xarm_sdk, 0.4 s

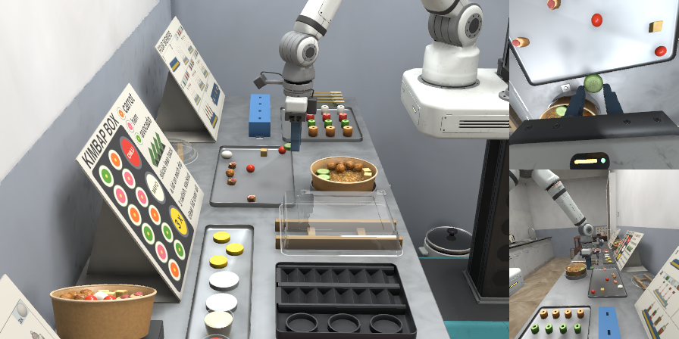R 490 340 92, 1 0 -100, -11 -99 0, 30. Base. Camera 558 1808 664, 2 -92 -40, -100 -2 0
arm.set_servo_cartesian([489.5, 340.2, 92.1, -179.9, -0.5, -6.3])
arm.set_gripper_position(234)
base.move(0.0, 0.0, 0.0)

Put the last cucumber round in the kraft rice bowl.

arm.set_servo_cartesian([419.5, 422.1, 90.7, -179.7, -0.4, 2.9])
arm.set_gripper_position(214)
base.move(-0.1, 0.0, 0.0)
